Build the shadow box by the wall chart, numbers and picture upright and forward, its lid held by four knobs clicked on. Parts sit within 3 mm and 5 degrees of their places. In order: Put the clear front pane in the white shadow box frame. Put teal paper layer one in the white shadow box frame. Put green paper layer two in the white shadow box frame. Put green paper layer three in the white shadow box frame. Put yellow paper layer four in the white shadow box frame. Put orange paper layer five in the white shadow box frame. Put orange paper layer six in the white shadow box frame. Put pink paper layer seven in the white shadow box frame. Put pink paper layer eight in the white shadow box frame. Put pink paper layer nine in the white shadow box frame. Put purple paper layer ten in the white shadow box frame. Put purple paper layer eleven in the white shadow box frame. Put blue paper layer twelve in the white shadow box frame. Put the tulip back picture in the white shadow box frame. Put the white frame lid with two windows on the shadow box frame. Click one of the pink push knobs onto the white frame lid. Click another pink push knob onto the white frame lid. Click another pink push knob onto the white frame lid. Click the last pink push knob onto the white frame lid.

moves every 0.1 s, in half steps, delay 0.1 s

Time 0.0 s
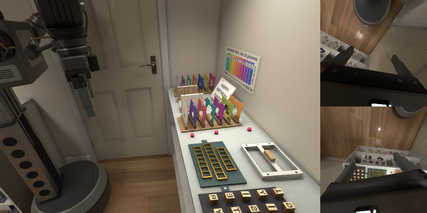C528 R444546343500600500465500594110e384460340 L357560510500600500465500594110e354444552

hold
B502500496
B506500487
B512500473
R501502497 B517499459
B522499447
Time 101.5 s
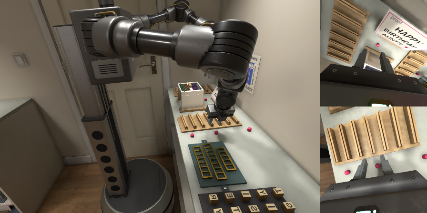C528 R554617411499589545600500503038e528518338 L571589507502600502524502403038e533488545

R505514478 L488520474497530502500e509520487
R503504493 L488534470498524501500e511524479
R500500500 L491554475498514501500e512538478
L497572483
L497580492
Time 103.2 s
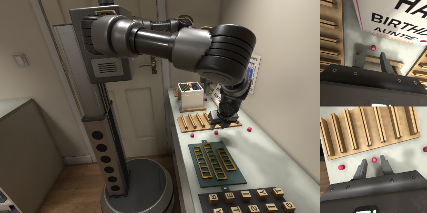C528 R555622406499589546600500503038e526520335 L568617500500600499503499400038e537510538

R500530500 L500542500e496540498
R500522500 L500540500e496542498
L498534501
L498524501
hold
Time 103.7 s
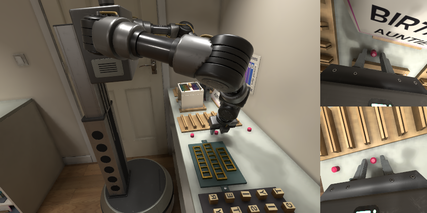C528 R555628407499589546600500503038e526525337 L568627500500600499503499400038e537519536

hold
hold
R500500500500500500462 L500500500500498500462
hold
L500500500500500500500
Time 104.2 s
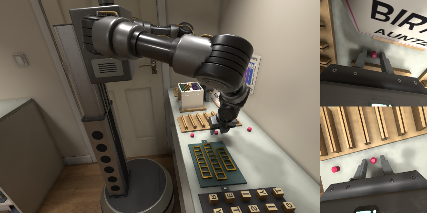C528 R555628407499589546600500503033e526525337 L568629500500600499503499400038e536520536

hold
hold
hold
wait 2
R498482501 L500482500
R496464505 L500462500
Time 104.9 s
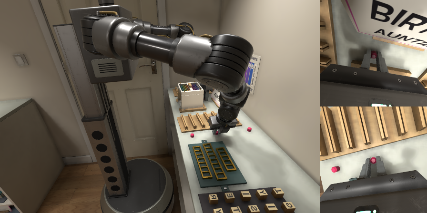C528 R555628407499589546600500503017e526525337 L568629500500600499503499400017e536520536

R489442521 L500436500500498500500
R479432542 L497422499
R468434565 L498412501
R460442579 L498412501
R457450586 L499412503
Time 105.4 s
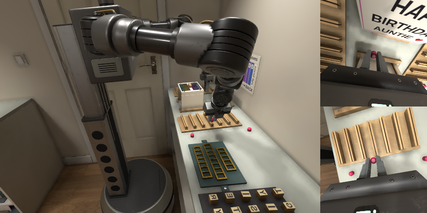C528 R550612417499589546600499502017e528517337 L568610500501600499504499400017e536509540

R458448588 L498412501e493436511
R457448586 L490414504e490434514
R458448588 L479424508
R458448588e531464575 L454452517
R457448586e530462581 L429486526
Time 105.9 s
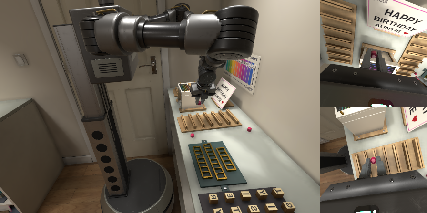C528 R539599439499589546600500502017e535511350 L565589501501600499504499400017e534492545

R457448589e524464584 L416504532500502500500
R458452588 L422510530
R457464586 L441516518499502503500
R460484579 L463524509
R475508554 L485518502
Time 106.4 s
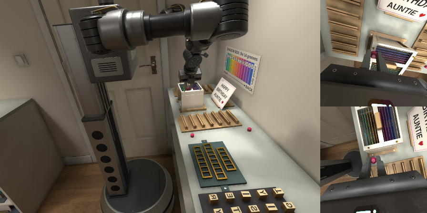C528 R528588462499589545600500503017e541503372 L547591508500600499503499400017e529491558

R488524526
R497520507
hold
L499498498
hold
